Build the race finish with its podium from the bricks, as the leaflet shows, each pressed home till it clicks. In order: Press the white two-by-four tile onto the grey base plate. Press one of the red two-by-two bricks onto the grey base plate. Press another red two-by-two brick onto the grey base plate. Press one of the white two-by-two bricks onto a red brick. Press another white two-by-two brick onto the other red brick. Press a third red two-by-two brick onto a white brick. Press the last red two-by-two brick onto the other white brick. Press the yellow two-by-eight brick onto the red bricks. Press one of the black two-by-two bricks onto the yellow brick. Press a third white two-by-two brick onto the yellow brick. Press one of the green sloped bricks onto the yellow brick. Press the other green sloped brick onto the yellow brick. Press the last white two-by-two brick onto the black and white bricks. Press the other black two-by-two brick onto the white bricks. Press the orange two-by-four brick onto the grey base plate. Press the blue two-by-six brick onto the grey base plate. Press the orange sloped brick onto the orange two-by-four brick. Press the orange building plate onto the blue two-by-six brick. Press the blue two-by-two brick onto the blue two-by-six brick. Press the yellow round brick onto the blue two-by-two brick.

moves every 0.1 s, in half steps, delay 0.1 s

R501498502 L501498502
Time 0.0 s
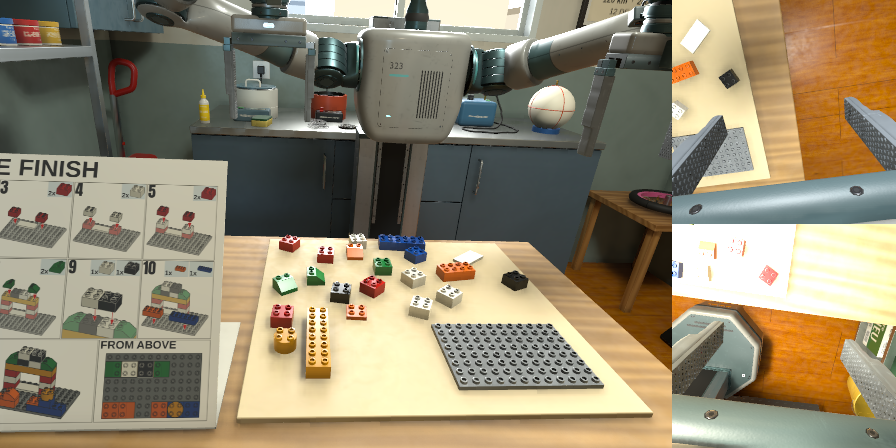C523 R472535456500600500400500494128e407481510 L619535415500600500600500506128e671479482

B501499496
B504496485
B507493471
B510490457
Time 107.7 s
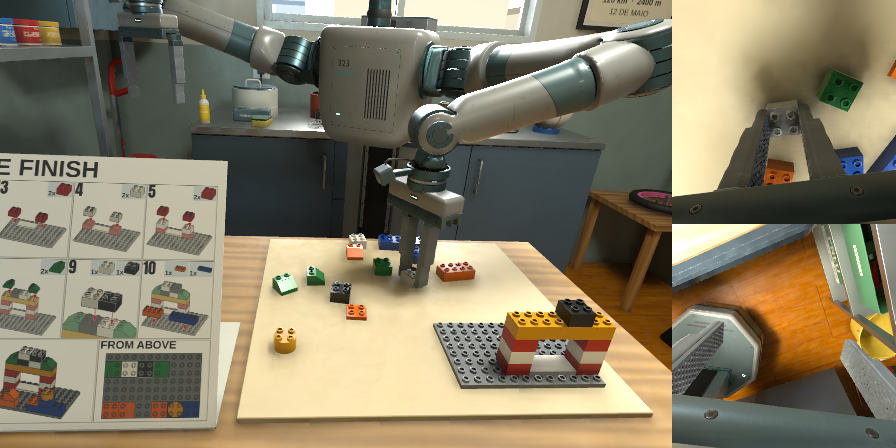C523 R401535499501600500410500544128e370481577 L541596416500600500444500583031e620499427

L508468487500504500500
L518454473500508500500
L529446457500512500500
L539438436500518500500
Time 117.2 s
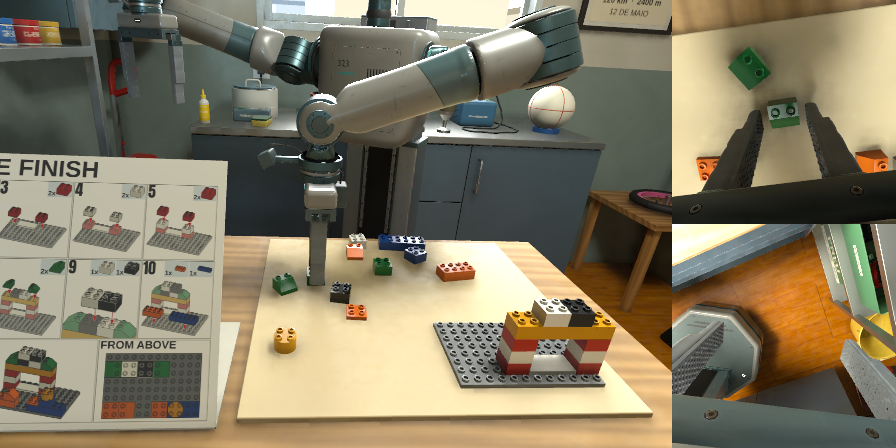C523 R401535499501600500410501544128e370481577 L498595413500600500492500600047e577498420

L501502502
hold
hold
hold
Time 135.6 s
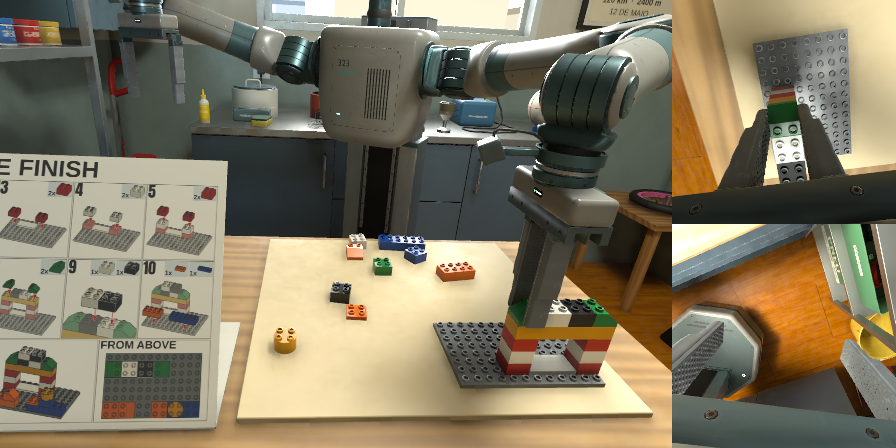C523 R401535498501600500410500544128e370481577 L565575361500600500493500600030e619497427

hold
hold
L501494504
hold
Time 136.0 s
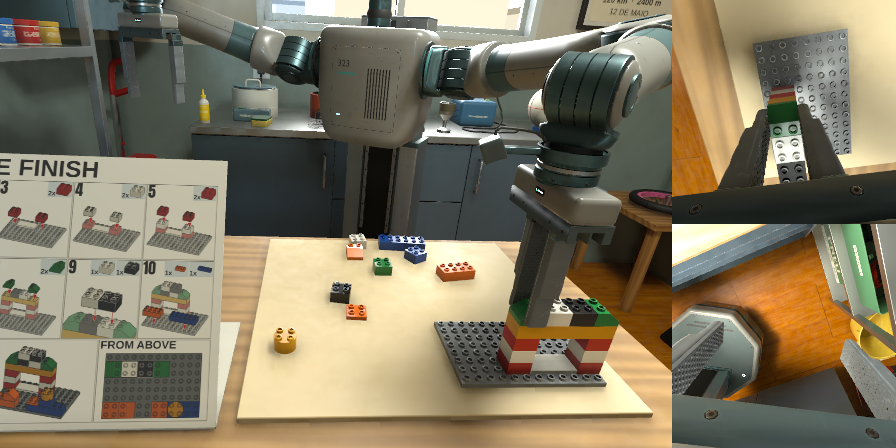C523 R401535499501600500410500544128e370481577 L565575361500600500493500600030e619497427

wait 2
L499508503
L499514503
L499508503
L501498502500500500510
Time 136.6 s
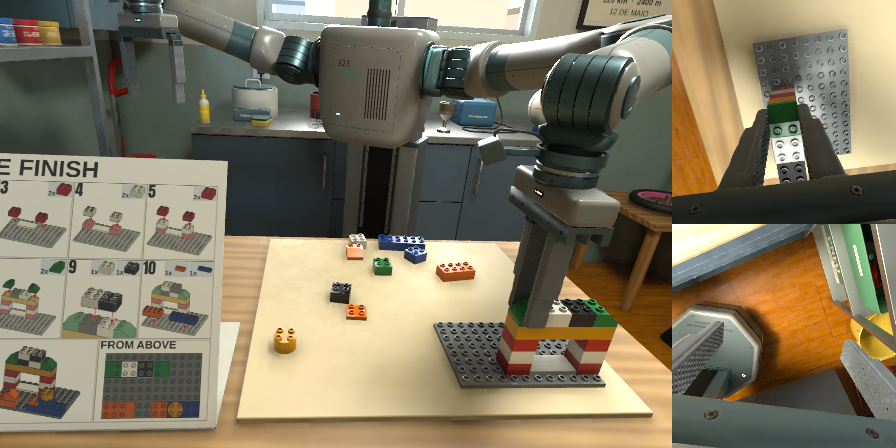C523 R401535499501600500410500544128e370481577 L565575361500600500493500600030e619497427

L501496502500500500509
hold
hold
L502492503
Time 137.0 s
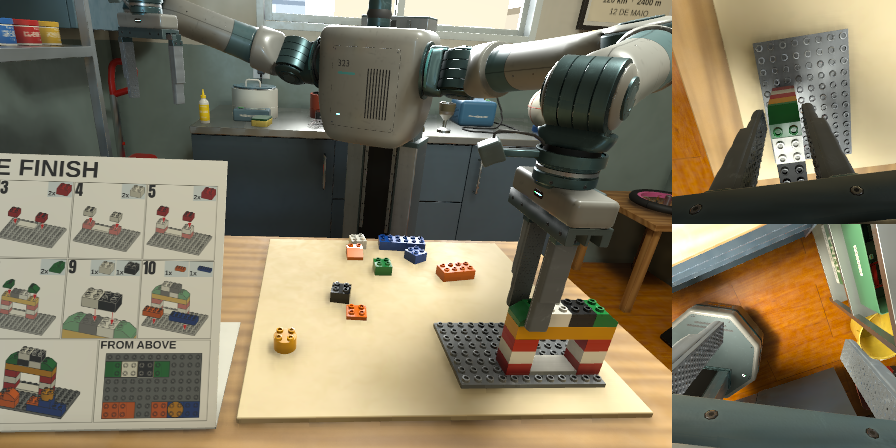C523 R401535498501600500410500544128e370481577 L565576361500600500493500600039e619497427

L502478503e492486498
L499462506500502500508
L488452525500512500500
L476454550500522500500
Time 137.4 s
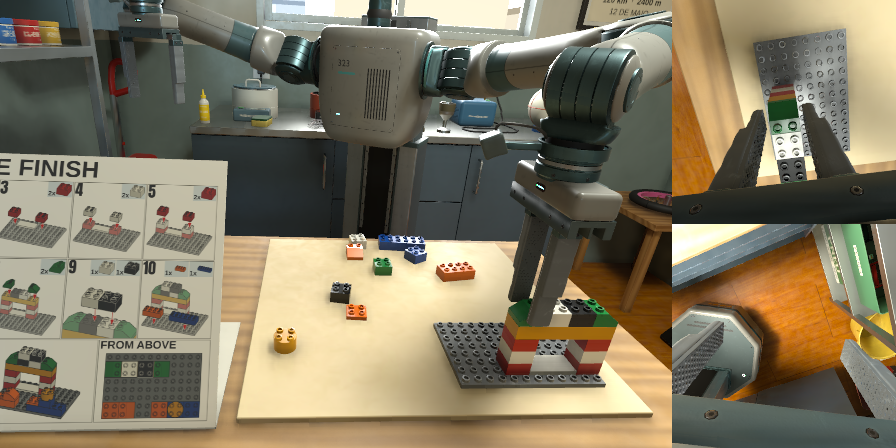C523 R401535499501600500410500544128e370481577 L565573361500600500493500600048e619495427

L462468576500536500500
L452482594500544500500
L446496606500550500500
L444504610500552500500
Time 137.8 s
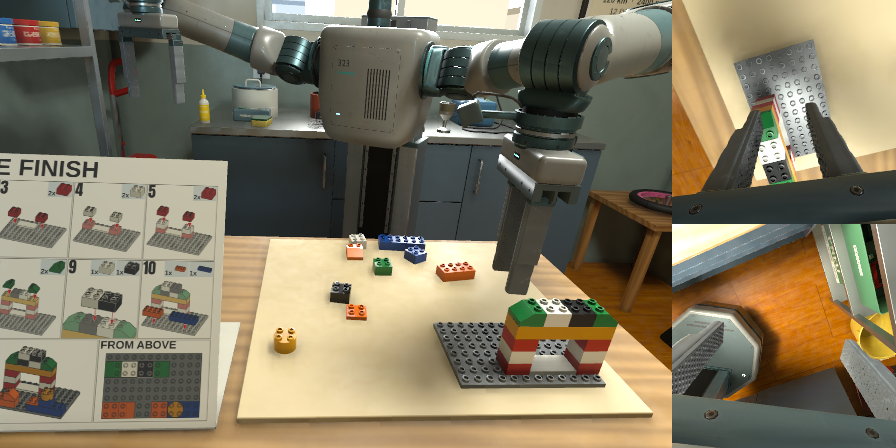C523 R401535499501600500410500544128e370481577 L560567371500600500510500600047e623492429

L443510613500552500500e505492504
L443514613503552501500
L444516614503552501500
L444518614503552501500
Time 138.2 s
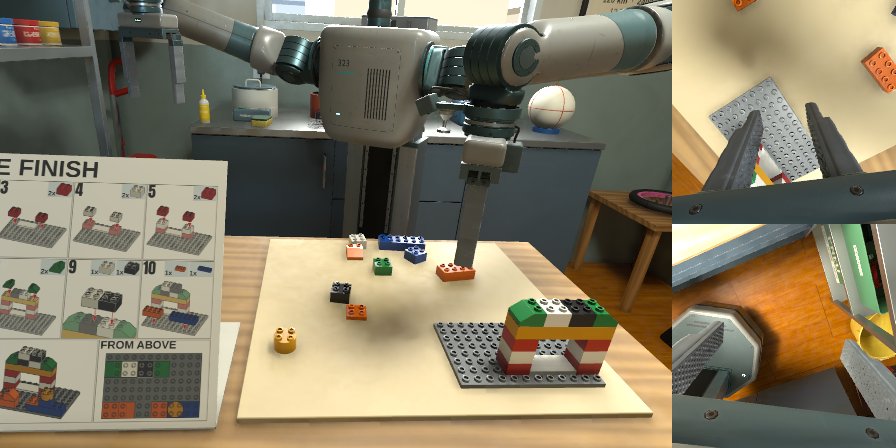C523 R401535499501600500410500544128e370481577 L551569388500600499538501592047e625491430

L443520613503552501500
L443522613503552501500
L443524613503552501500e463502484
L443526613501552502500e456496484
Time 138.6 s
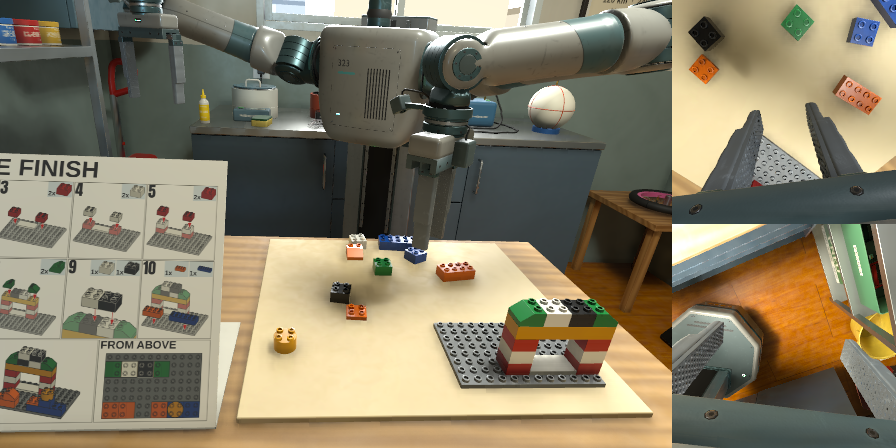C523 R401535499501600500410500544128e370481577 L541572406500600499563500578047e622491429

L443526613500552500500e449498481
L444528614500552500500e438500479
L443530613503552501500
L445532612503552501500
